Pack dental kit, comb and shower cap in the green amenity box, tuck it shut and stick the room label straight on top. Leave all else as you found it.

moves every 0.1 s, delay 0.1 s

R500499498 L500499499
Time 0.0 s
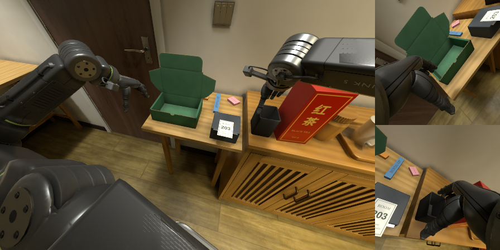C547 R564571342500600500554500584080t513490603i518589604m503590605r489590602l476588586e591517257 L455576350500600500445500416081t513510603i518411604m503410605r489410602l476412586e387564289

Rm500499500
Ri498500500m500484499r500491501l500498501
Ri496500500m500463488r500464495l502480506
Ri496500500m501453468r502447473l505455497 L501499498
Ri497500500m502465463r502457456l506449473
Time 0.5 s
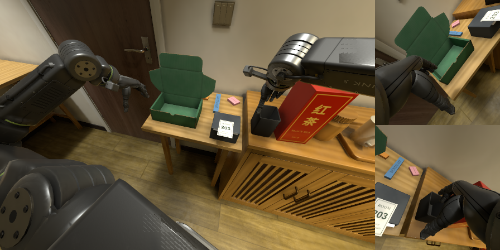C547 R564571342500600500554500584068t513490603i514589604m504552592r489552595l478565591e591517257 L455576350500600500445500416081t513510603i518411604m503410605r489410602l476412586e387564289

Rm501485474l503469461
Rr501497482l502490471
Rm500499495l500500487
Rm500500496r500501496l501500495
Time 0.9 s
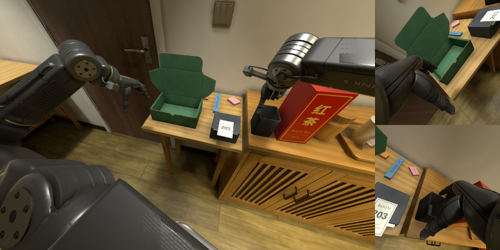C547 R564571342500600500554500584060t513489603i513589604m505537566r492533559l482532553e591517257 L455576349500600500445500416081t513510603i518411604m503410605r489410602l476412586e387564289

Lm500501500
Rr500500498 Li498500500m500516499r500509501l500502501
Rr500500499 Li497500500m500537488r500536496l502520506
Li496500500m501547468r502553473l505545497
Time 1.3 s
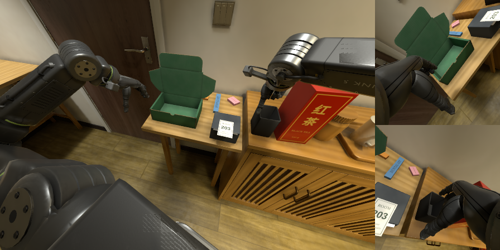C547 R564571342500600500554500584061t513489603i513589604m505537563r492534556l482533550e591517257 L455576349500600500445500416078t513510603i516411604m503429603r489424603l477418589e387564289

Li497500500m502535463r502543457l506551473
Lm501515474r502519463l503531461
Ll502510471
Lm500501495
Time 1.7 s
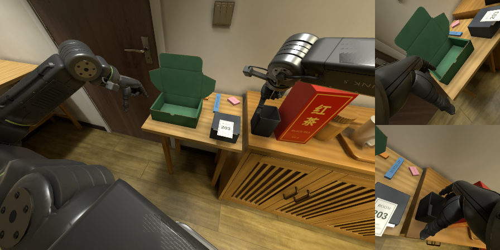C547 R564571342500600500554500584061t513489603i513589604m505537563r492534556l482533550e591517257 L455576349500600500445500416061t513511603i513412604m505463567r491466560l482467555e387564289

Lm500500496r500500495l501500495
R499500499500500501500 Lr500499497l500499497
R495503498500502506500 Lr500500498
R486506496500505514500e504505500 Lr500500499l500500499
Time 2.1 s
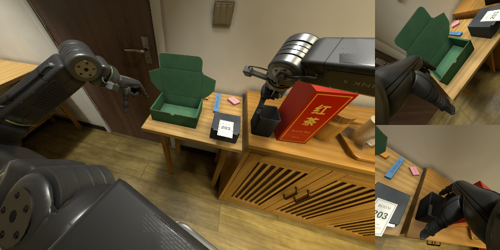C547 R563572342499600500555501584061t513489603i513589604m505537563r492534556l482533550e591517257 L455576349500600500445500416061t513511603i513412604m505463563r491466556l482467551e388564289

R475510492500509526500e508508499
R463510489499513537500e511512498
R452508486496519549500e515516496
R443501484492526560500e518522496
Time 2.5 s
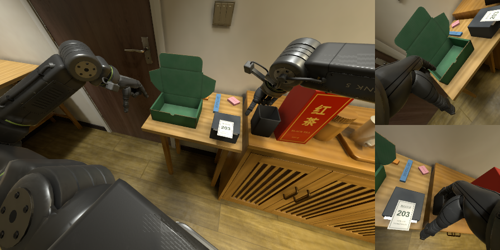C547 R551575339463593501561523576061t513489603i513589604m505537563r492534556l482533550e594520257 L455576349500600500445500416061t513511603i513412604m505463563r492466555l482467550e387564289

R439489483486533570500e521525494
R440475484479539578500e524530491
R447459486470544585500e525533489
R461445490461547590500e526536486
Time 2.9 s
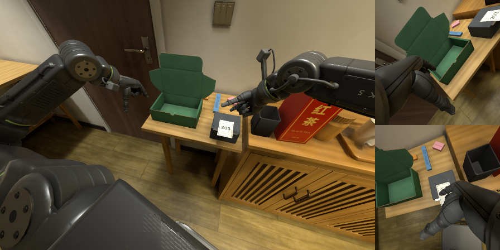C547 R529567335409537517541581542061t513489603i513589604m505537563r492534556l482533550e601528254 L455576349500600500445500416061t513511603i513412604m505463563r492466555l482467550e387564289

R479434497453546594500e526536483
R499427505451543594500e524535482
R520427514454540592500e520534484
R540436522457539588500e518531483
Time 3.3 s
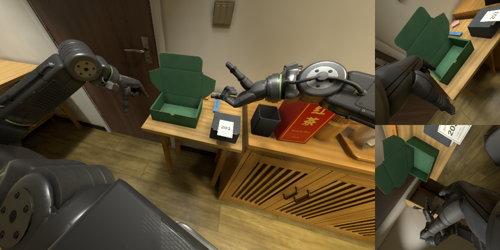C547 R526542338432465564450586494061t513489603i513589604m505537563r492534556l482533550e609538249 L455576350500600500445500416061t513511603i513412604m505463563r492466555l482467550e387564289

R558454525458540582500
R569480524456541576500
R572507518452540569500e511524486
R567533507448538563500e510523486
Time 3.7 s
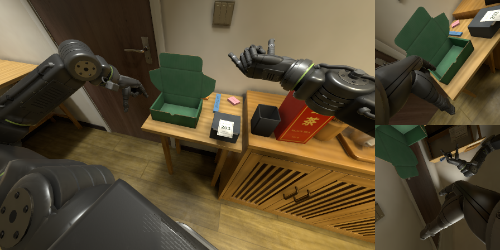C547 R548532347503477597401512506061t513489603i513589604m505537563r492534556l482533550e613545243 L455576350500600500445500416061t513511603i513412604m505463563r492466555l482467550e387564289

R558553493444534556500e510522485 Le500498500
R544566478443530549500e509520485
R529569464443525542500e508516486
R516567453445520535500e506514487
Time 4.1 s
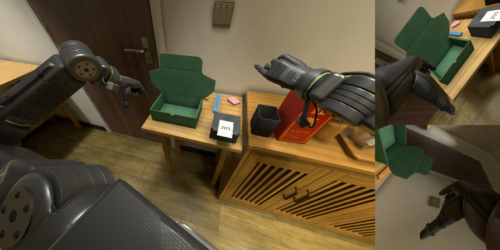C547 R565553343530548582417471547061t513489603i513589604m505537563r492534556l482533550e616552238 L455576350500600500445500416061t513511603i513412604m505463563r492466555l482467550e387564289

R506559446448516529500e506511487
R499549444453512523500e505509489
R495539445459508518500e503507492
R494529450465505514500e502506494
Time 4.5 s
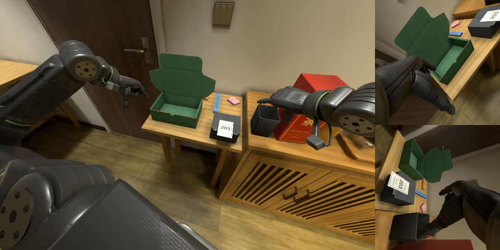C547 R566572325519590540434482573061t513489603i513589604m505537563r492534556l482533550e618555234 L455576350500600500445500416061t513511603i513412604m505463563r492466555l482467550e387564289

R494519459473503510500e501504496 L500499499
R496512469480502507500
R498506481488501504500
R499503490
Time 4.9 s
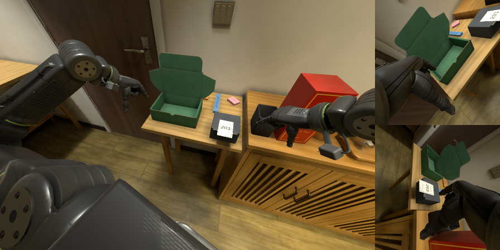C547 R564578313510598515437495578061t513489603i513589604m505537563r492534556l482533550e619557232 L454576350500600500445500416061t513511603i513412604m505463563r492466555l482467550e387564289

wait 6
R500499498
hold
hold
R501499498
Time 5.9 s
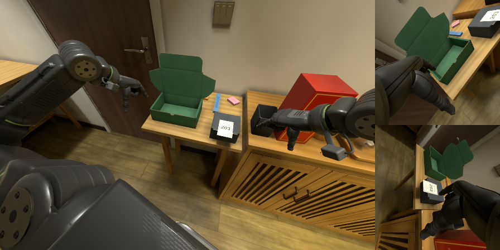C547 R564578312510599513438496578061t513489603i513589604m505537563r492534556l482533550e619557232 L454576350500600500445500416061t513511603i513412604m505463563r492466555l482467550e387564289

hold
hold
hold
B501502501
B506510503
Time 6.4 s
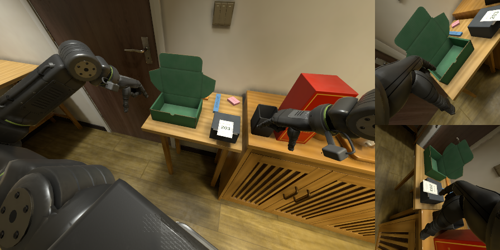C547 R564578312510599513438496578061t513489603i513589604m505537563r492534556l482533550e618557232 L454576350500600500445500416061t513511603i513412604m505463563r492466555l482467550e387564289

B514522507
B522534511
B527543515
R497500503 B531550517
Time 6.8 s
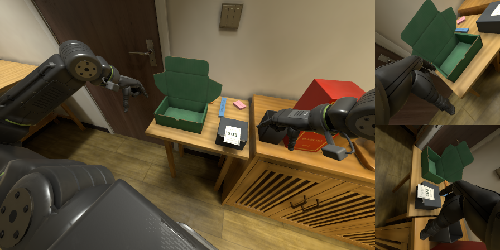C547 R564578312510599513438496578061t513489603i513589604m505537563r492534556l482533550e618557233 L454576350500600500445500416061t513511603i513412604m505463563r492466555l482467550e387564290

B533554518
B533554518
B531550517
B527543515
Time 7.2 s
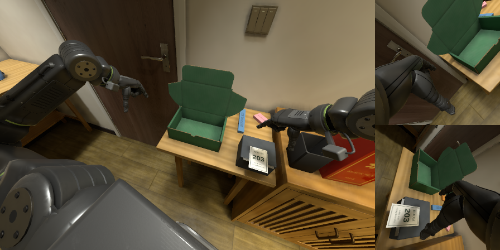C547 R564578311510599513438496578061t513489603i513589604m505537563r492534556l482533550e619557231 L455577349500600500445500416061t513511603i513412604m505463563r492466555l482467550e388564288

B521534512
B514523508
B507511503
hold
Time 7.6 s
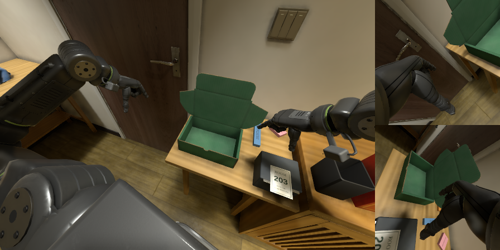C547 R564578311510599513438496578061t513489603i513589604m505537563r492534556l482533550e620557230 L455576349500600500445500416061t513511603i513412604m505463563r492466555l482467550e388564288

hold
hold
hold
hold
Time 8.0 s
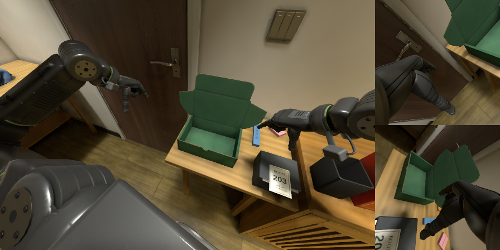C547 R564578312510599513438496578061t513489603i513589604m505537563r492534556l482533550e618557232 L454576350500600500445500416061t513511603i513412604m505463563r492466555l482467550e387564289

hold
hold
hold
hold
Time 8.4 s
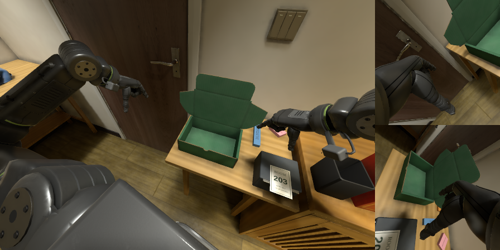C547 R564578312510599513438496578061t513489603i513589604m505537563r492534556l482533550e619557232 L454576350500600500445500416061t513511603i513412604m505463563r492466555l482467550e387564289

hold
R504505503500497500500t500505501i500496501 L505497500500500497500t500495501i500505501
R509513509501494499500t500510501i500490501 L511495502500500494500t500490501i500511501
R518525518502488498500t500512501i500488501 L520491506499501488500t500488501i500512501
R525536527503484497500t500513500i500487500 L528488509499501482500t500487500i500509499
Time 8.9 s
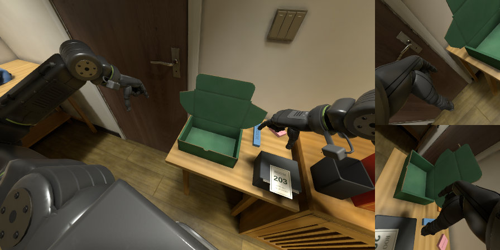C547 R566582315510599514433496574046t513499605i513579605m505537563r492534556l482533550e618559233 L458575351506600499445503416046t513501605i513423606m505463563r492466555l482467550e388563291

R530543532503481496500t500512500i500488500 L534486511498501478500t500488500i500509499e506501513
R532546535503479496500t500505500i500495500 L537486511498501476500t500488500i500511500e507504514
R533547535503478496500t501520498i501480498m501500498r500500498l500500498 L537485512498501476500t500488500i500513500e507504515
R532546536504479496500t500504500i500497500m501500500r500500499l500501500 L537485511498501475500t500490500i500511500
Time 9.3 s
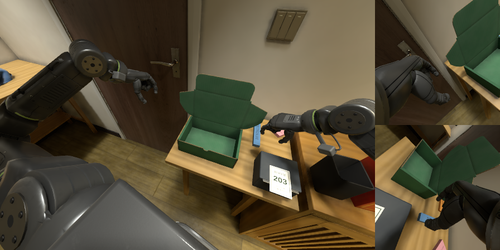C547 R576596326510598519417497556027t513512605i513565605m505537562r492534555l482533550e615566237 L470571354530595496446514417025t513487605i513436605m505463563r492466555l482467550e390564295

R527543538504481496500t500514498i501486498m500500499l500500499 L537484511498501475500t500492500i500505500
R521537541503484497500t499494501i499507501m500500501r500500501l500500501 L536484510498501475500t500498500i500503500
R512530545502489497500 L535484509498500475500t500501500
R504522548501493498500t500492501 L533484509498500475500t500493498i500509498m500500499r500500499l500500499
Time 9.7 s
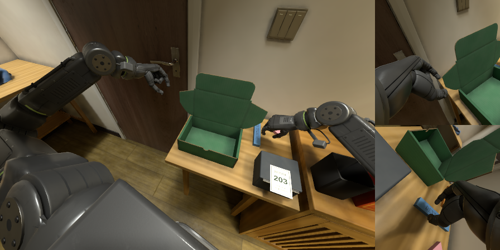C547 R584609340508597523408499539022t512515605i513563606m505537562r492534555l482533550e606571249 L483565358555583493450526417016t513481605i513441605m505463563r492466555l482467550e391562299

R498515545501496498500 L533483508498500475500t500498500i499501500m501500500r500499500l501500500
R496510538 L532483508498501475500t500493499i500506499m500500499r500500499
R497505524 L533483507498501475500t500502501i500497501m500500501r500500501l500500501
L532483506498501476500
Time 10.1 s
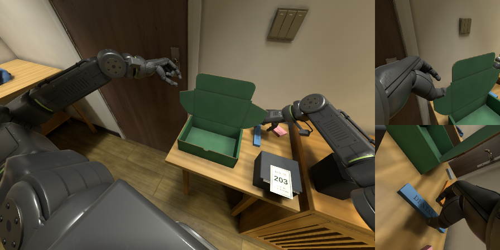C547 R584614353508597523407499535027t513512605i512566606m505537563r492534556l482533550e593569264 L494559361575565490458536417008t513476604i513446605m505464562r492466555l482467550e394559302

R499499503501500499500 L529485505498501478500
L524487504498500482500
L515492502499500488500
L507496501
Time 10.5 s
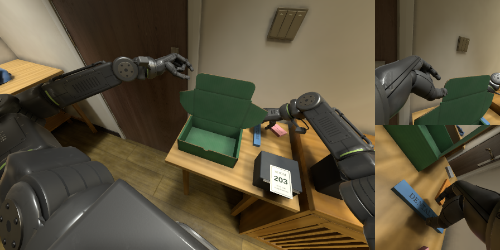C547 R583614354509597524406500535027t513512605i512566606m505537563r492534556l482533550e591569265 L503554363587547488466542416013t513479605i513443606m505463563r492466556l482467551e396555307

hold
hold
hold
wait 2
L501498497
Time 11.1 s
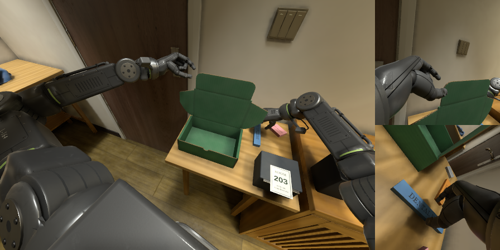C547 R583614354509597524407500535027t513512605i512566606m505537563r492534556l482533550e592569265 L504554363588545488467543416013t513479605i513443606m505463563r492466556l482467551e396555307

L501498496
hold
hold
hold
